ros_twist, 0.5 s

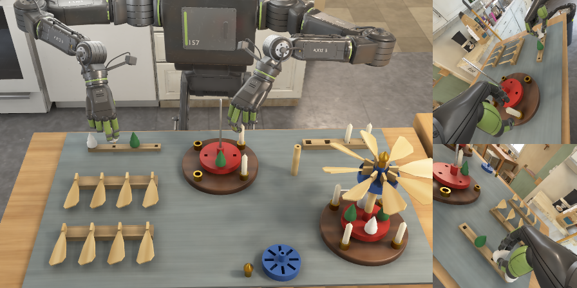R 424 -250 74, 0 0 -100, 94 33 0, 13, tips 15 31 123, 24 59 125, 6 59 125, -10 40 61, -21 40 55. L 406 113 113, 2 -1 -100, -77 64 -3, 33, tips 14 -23 124, 24 -71 125, 6 -71 125, -10 -40 66, -22 -39 59. Base. Camera 1512 104 1008, -75 -4 -66, -6 100 0

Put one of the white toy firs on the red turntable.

right_twist: {linear: {x: 0.056, y: 0.189, z: 0.116}, angular: {x: -0.09, y: -0.09, z: -0.23}}
right_gripper: {position: 0.000}
right_thumb: {thumb_x: 0.001, thumb_y: 0.001, thumb_z: 0.002}
right_index: {index_x: 0.000, index_y: 0.000, index_z: 0.000}
right_middle: {middle_x: 0.000, middle_y: 0.000, middle_z: 0.000}
right_ring: {ring_x: 0.000, ring_y: 0.002, ring_z: -0.005}
right_little: {little_x: -0.001, little_y: 0.002, little_z: -0.005}
left_twist: {linear: {x: -0.038, y: 0.171, z: 0.084}, angular: {x: 0.00, y: 0.02, z: -0.27}}
left_gripper: {position: 0.033}
left_thumb: {thumb_x: 0.000, thumb_y: 0.000, thumb_z: 0.000}
left_index: {index_x: 0.000, index_y: 0.000, index_z: 0.000}
left_middle: {middle_x: 0.000, middle_y: 0.000, middle_z: 0.000}
left_ring: {ring_x: 0.000, ring_y: 0.000, ring_z: 0.000}
left_little: {little_x: 0.000, little_y: 0.000, little_z: 0.000}
cmd_vel: {linear: {x: 0.000, y: 0.000}, angular: {z: 0.000}}
